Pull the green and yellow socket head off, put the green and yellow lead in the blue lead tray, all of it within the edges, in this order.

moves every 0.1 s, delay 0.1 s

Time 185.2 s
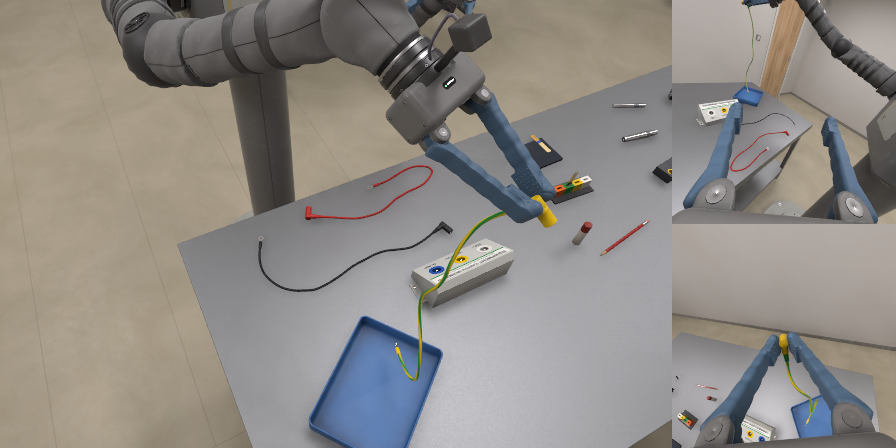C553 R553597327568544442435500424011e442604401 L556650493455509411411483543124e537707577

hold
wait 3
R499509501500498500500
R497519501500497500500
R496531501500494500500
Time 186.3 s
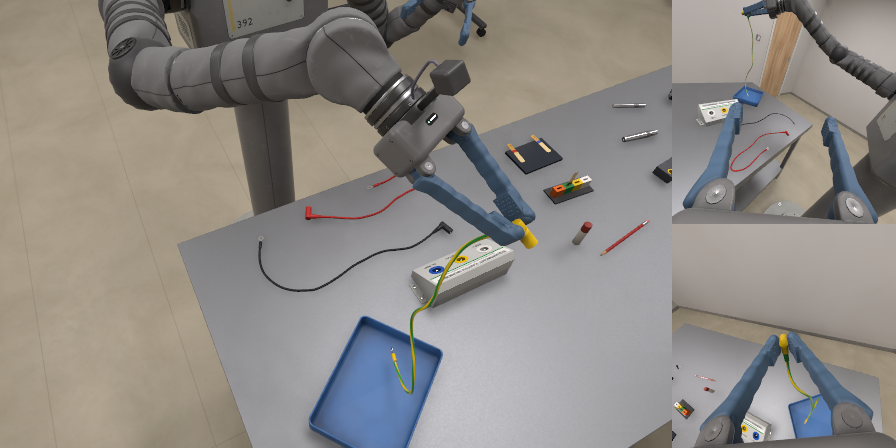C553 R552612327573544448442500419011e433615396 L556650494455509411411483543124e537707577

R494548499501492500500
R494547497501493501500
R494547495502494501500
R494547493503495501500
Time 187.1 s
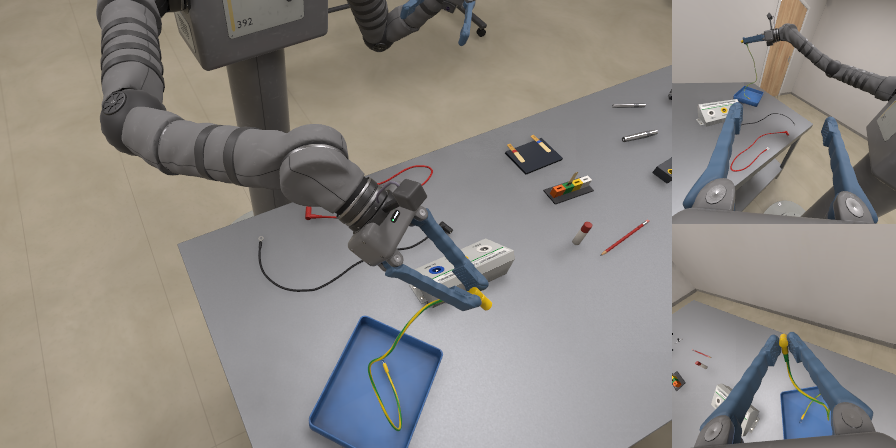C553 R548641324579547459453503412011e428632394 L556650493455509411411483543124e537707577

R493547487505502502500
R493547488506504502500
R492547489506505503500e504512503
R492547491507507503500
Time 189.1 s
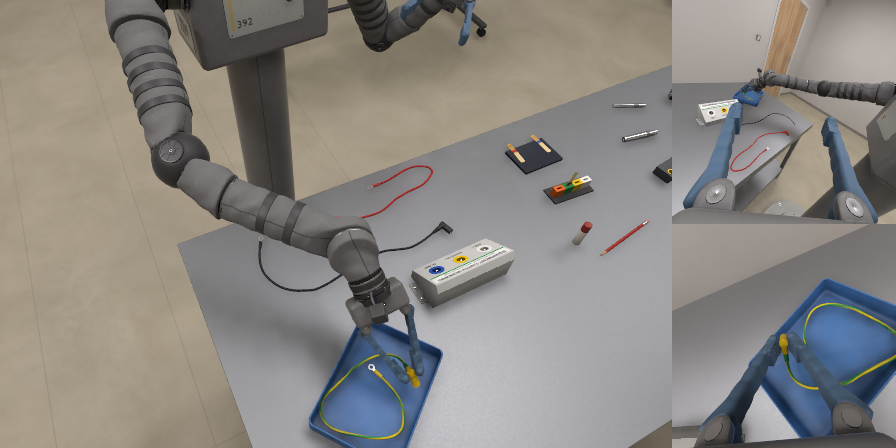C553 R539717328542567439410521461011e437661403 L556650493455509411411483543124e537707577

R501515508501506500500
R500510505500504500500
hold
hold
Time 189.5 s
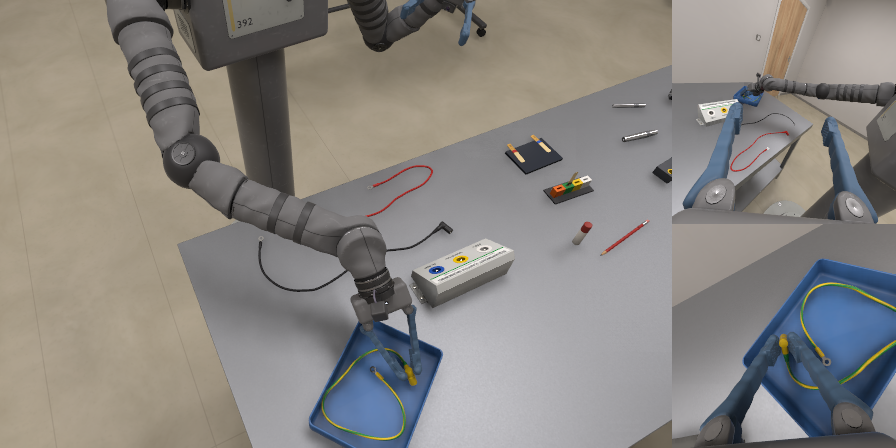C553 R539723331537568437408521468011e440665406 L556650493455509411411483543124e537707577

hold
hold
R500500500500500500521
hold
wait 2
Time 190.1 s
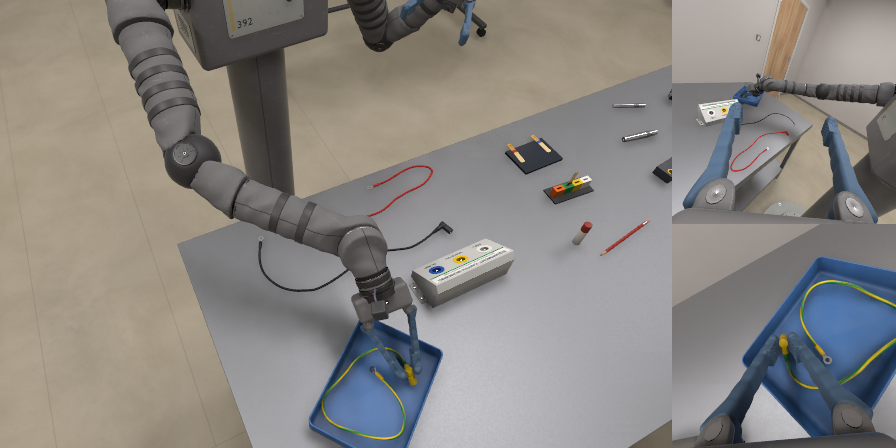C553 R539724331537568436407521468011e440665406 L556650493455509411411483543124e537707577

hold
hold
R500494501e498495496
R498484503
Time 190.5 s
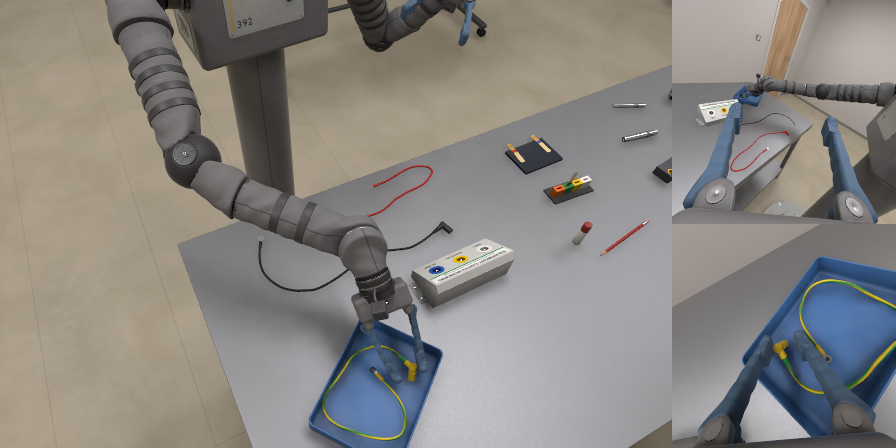C553 R539724331537567436407521468032e440665406 L556650493455509411411483543124e537707577

R496472506
R494464509
R493457513
R491450516
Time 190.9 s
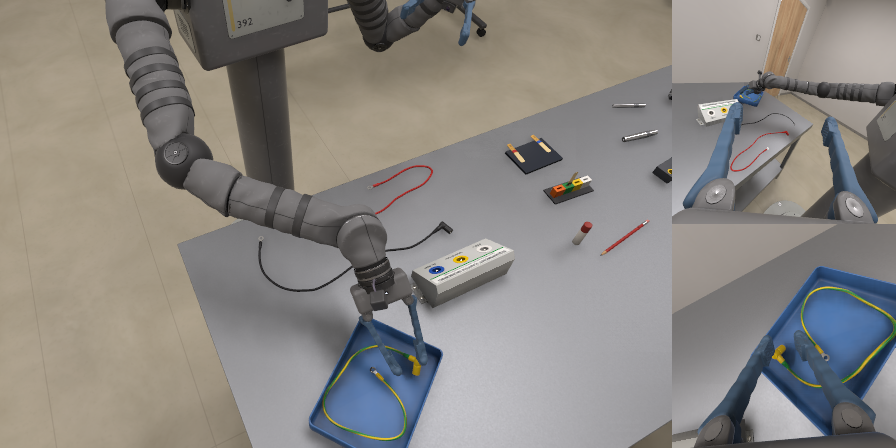C553 R538716333537567436407521468032e436662404 L556650494455509411411483543124e537707577

R489444518
R488441520
R488444521
R489449519
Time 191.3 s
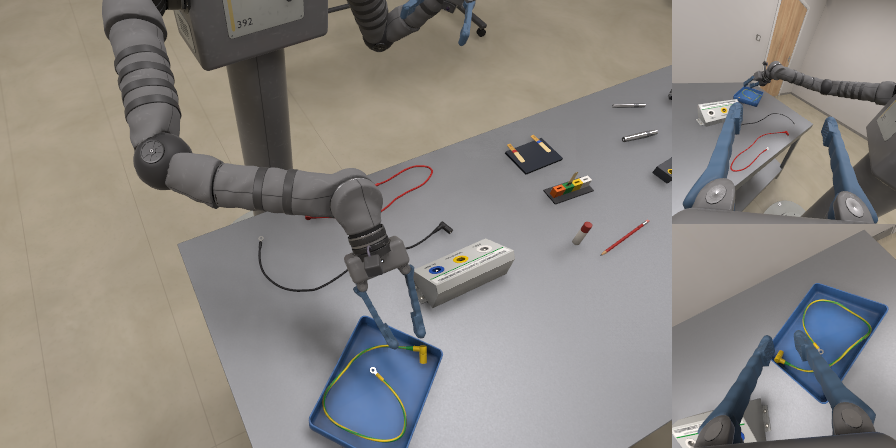C553 R534696339537567436408521468032e428656399 L556650494455509411411483543124e537707577

R490459515
R493469512
R496480507
R498490504
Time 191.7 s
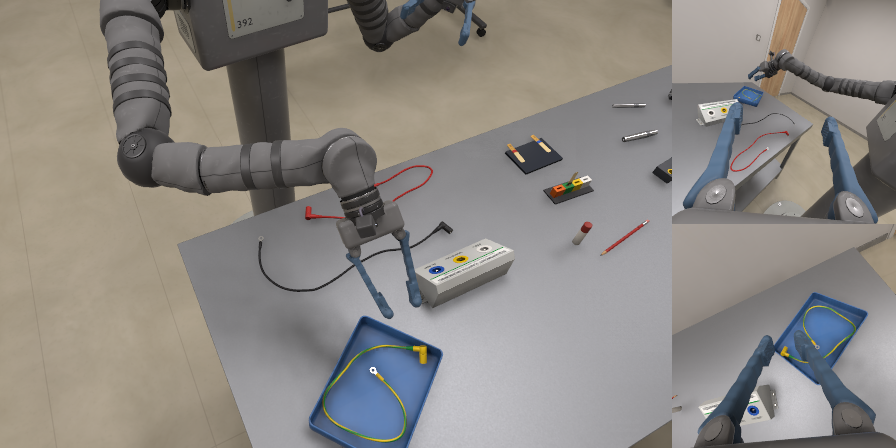C553 R531683344537567436408521468032e425653397 L556650494455509411411483543124e537707577

hold
hold
hold
hold
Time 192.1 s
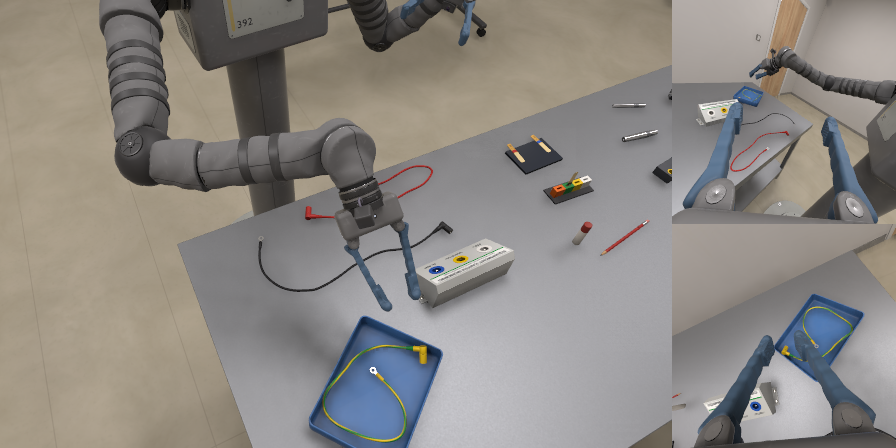C553 R531681345537567436407521468032e425652396 L556650493455509411411483543124e537707577

hold
hold
hold
hold
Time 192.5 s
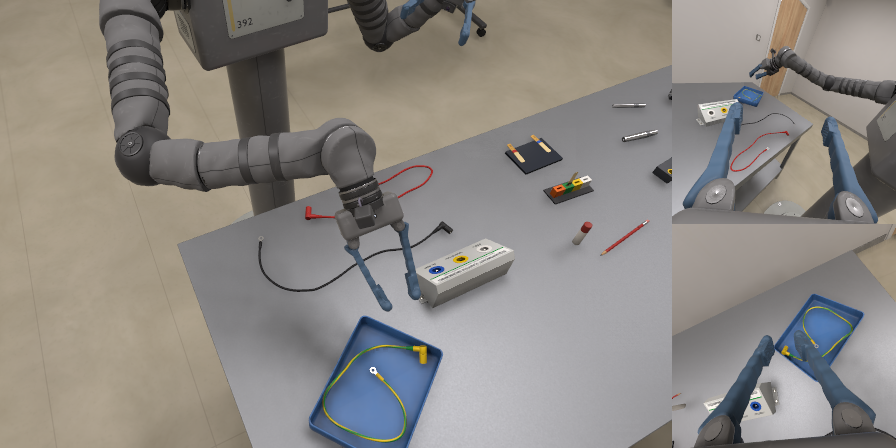C553 R531681345537567436407521468032e425652397 L556650493455509411411483543124e537707577

hold
hold
hold
hold
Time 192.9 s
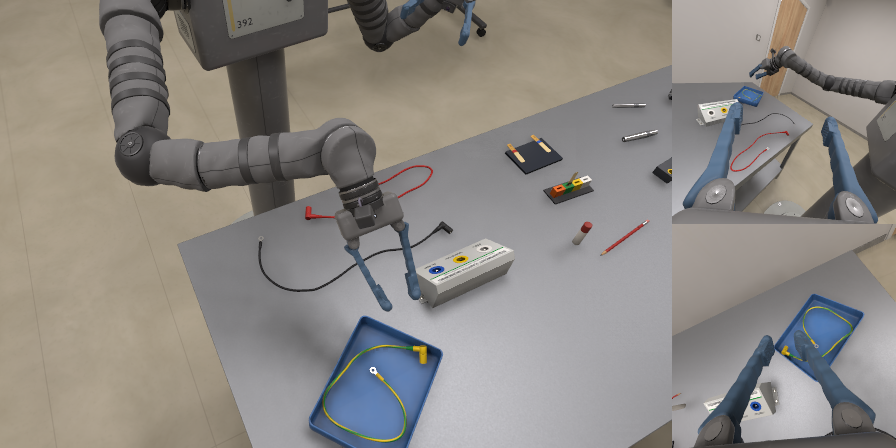C553 R531681345537567436407521468032e425652397 L556650493455509411411483543124e537707577

done
